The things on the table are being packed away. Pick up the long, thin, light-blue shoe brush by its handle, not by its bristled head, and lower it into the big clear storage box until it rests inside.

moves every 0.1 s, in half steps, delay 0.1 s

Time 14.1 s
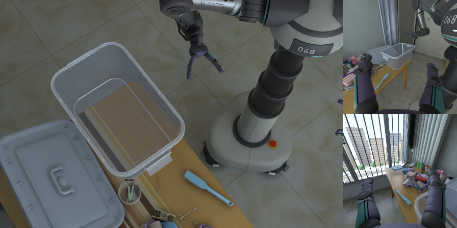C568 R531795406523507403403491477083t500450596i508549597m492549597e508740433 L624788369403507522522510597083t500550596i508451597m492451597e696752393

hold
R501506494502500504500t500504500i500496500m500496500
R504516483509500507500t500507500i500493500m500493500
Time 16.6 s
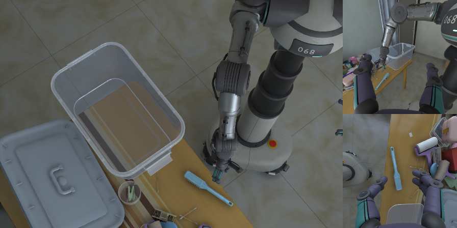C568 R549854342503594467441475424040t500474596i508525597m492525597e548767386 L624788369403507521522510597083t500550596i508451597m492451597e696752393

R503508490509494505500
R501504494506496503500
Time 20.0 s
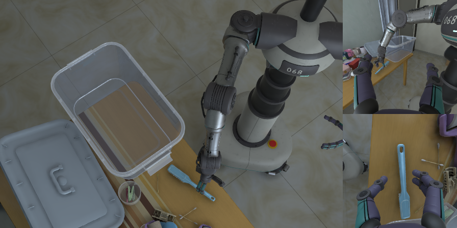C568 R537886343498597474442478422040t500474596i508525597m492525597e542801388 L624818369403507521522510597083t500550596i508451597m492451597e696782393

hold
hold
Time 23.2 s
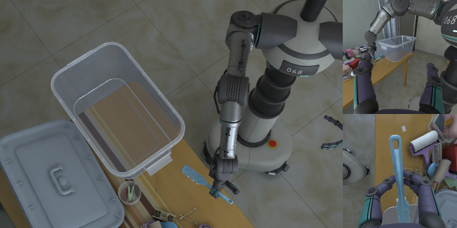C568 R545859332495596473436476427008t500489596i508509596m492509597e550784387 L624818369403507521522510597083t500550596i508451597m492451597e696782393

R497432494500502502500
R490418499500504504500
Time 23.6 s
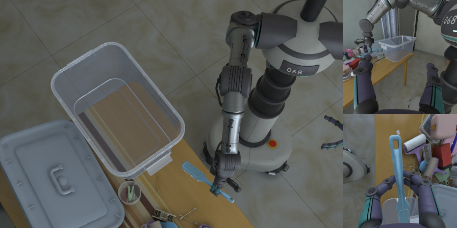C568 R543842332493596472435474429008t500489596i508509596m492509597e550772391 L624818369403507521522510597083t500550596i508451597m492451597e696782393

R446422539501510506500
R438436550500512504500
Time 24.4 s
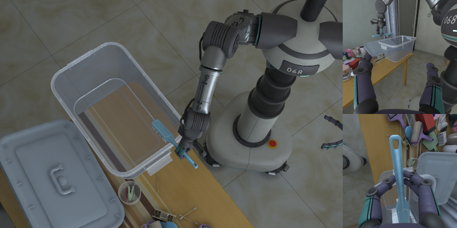C568 R512823357482595475424471441008t500489596i508509596m492509597e536752411 L624818369403507521522510597083t500550596i508451597m492451597e696782393

R422514568502512502500
R424524568502514500500
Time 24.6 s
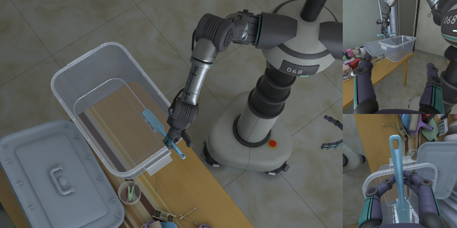C568 R504825365481595477422471444008t500489596i508509596m492509597e532752415 L624818369403507521522510597083t500550596i508451597m492451597e696782393

R428538565504516500500
R433550561504514500500
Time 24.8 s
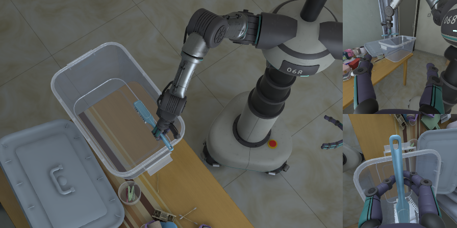C568 R496829372480596479419472449008t500489596i508509596m492509597e527754418 L624818369403507521522510597083t500550596i508451597m492451597e696782393

R438562554504512500500
R446572549504512500500
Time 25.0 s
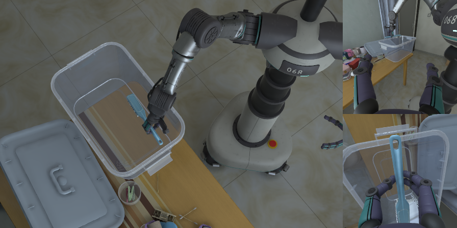C568 R489836378480596481416473453008t500489596i508509596m492509597e522758419 L624818369403507521522510597083t500550596i508451597m492451597e696782393

R457582542504512500500
R464590533504512498500
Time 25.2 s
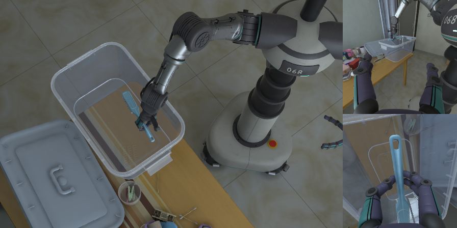C568 R484845383479596484414474456008t500489596i508509596m492509597e518763418 L624818369403507521522510597083t500550596i508451597m492451597e696782393

R473596524502510498500
R482598518502508500500
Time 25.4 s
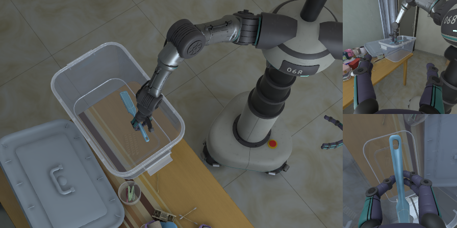C568 R480856386480597486412475459008t500489596i508509596m492509597e514771417 L624818369403507521522510597083t500550596i508451597m492451597e696782393

R490600513502506500500
R495600507502504498500
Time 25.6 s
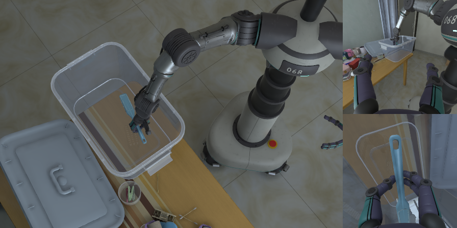C568 R479867387479597487411476461008t500489596i508509596m492509597e512780414 L624818369403507521522510597083t500550596i508451597m492451597e696782393

R499594504502504498500
R500584504
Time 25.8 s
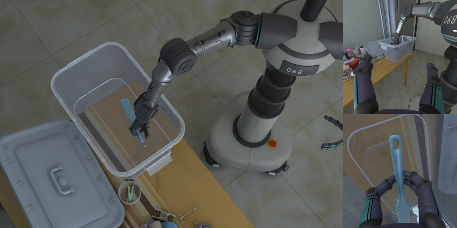C568 R479877387480597488410477462008t500489596i508509596m492509597e511790413 L624818369403507521522510597083t500550596i508451597m492451597e696782393

R502570502
R502556502
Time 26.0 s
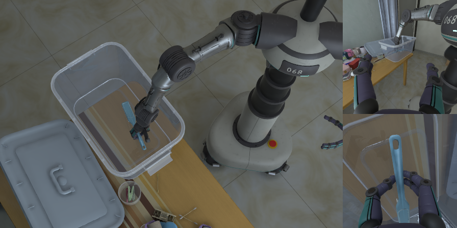C568 R479885388480597488410477463008t500489596i508509596m492509597e511797412 L624818369403507521522510597083t500550596i508451597m492451597e696782393

R502542502500502500500
R502530502
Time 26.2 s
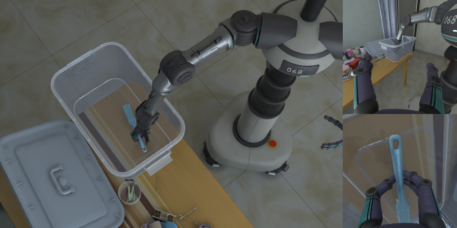C568 R479890388480597488410477463008t500489596i508509596m492509597e511802412 L624818369403507521522510597083t500550596i508451597m492451597e696782393

R502520500
R500512500
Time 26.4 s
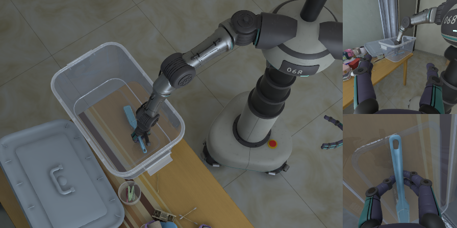C568 R479893388480597488410477464008t500489596i508509596m492509597e512805412 L624818369403507521522510597083t500550596i508451597m492451597e696782393

hold
Rt500515493i500490496m500487494
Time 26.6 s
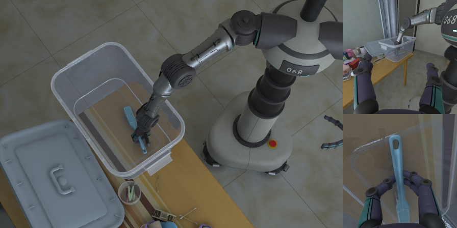C568 R479893388480597488410477463008t500489596i508509596m492509597e512806412 L624818369403507521522510597083t500550596i508451597m492451597e696782393

R502500500
hold
Rt500512495i500492497m500490496
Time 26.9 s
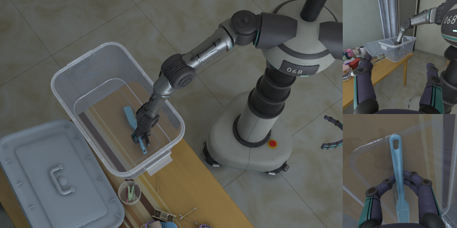C568 R479894388480597488410477464008t500489596i508509596m492509597e512806412 L624818369403507521522510597083t500550596i508451597m492451597e696782393

Rt500504499i500497500m500497499
Rt500499500i500501500m500501500
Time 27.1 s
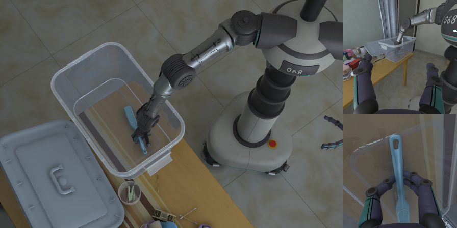C568 R479894388480597488410477464009t500489596i508509597m492509597e512806412 L624818369403507521522510597083t500550596i508451597m492451597e696782393

hold
Ri500501499
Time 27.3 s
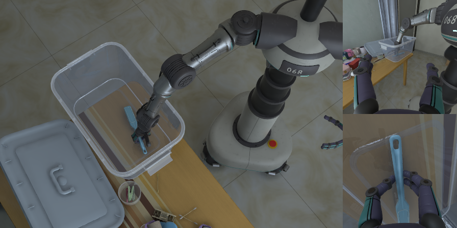C568 R479894388480597488410477464011t500488596i508510597m492510597e512806412 L624818369403507521522510597083t500550596i508451597m492451597e696782393

Rt500500499m500501500
Rt500497500i500503500m500503500
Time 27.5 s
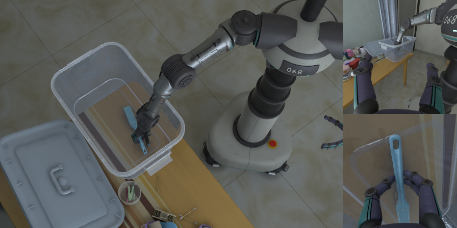C568 R479894388480597488410477463012t500487596i508511596m492511597e512806412 L624818369403507521522510597083t500550596i508451597m492451597e696782393

Rt500496500i500503500m500504500
Ri500503500
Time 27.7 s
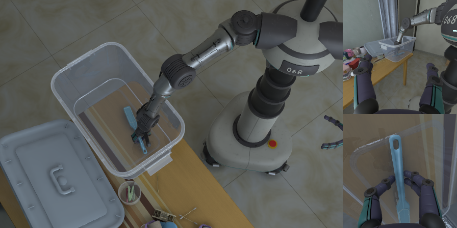C568 R479894388480597488410477463015t500486596i508512597m492512597e512806412 L624818369403507521522510597083t500550596i508451597m492451597e696782393

Rt500499500i500503500m500503500
R500498500
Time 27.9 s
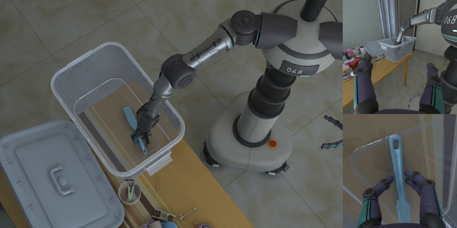C568 R479894388480597488410477463019t500484596i508514597m492514597e512806412 L624818369403507521522510597083t500550596i508451597m492451597e696782393

R500488502t500497500i500505500m500505499
R502476502t500493500i500508500m500508499
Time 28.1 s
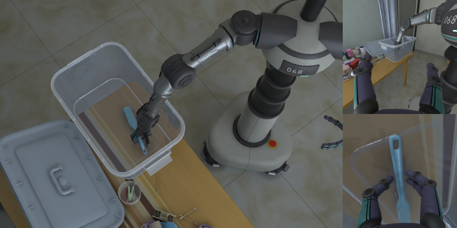C568 R479893388480597488410477463021t500484596i508515597m492516597e512805412 L624818369403507521522510597083t500550596i508451597m492451597e696782393

R502458502t500490500i500510500m500510500
R504440501t500488500i500512500m500512500
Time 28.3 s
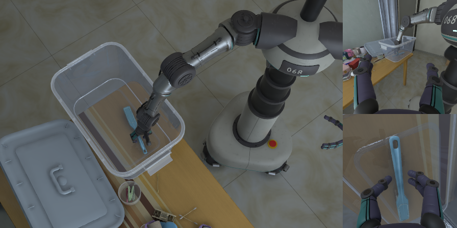C568 R480888388480597488410477463032t500478596i508521597m492521597e511800412 L624818369403507521522510597083t500550596i508451597m492451597e696782393

R504420501t500488500i500512500m500512500
R502404504t500488500i500512500m500512500
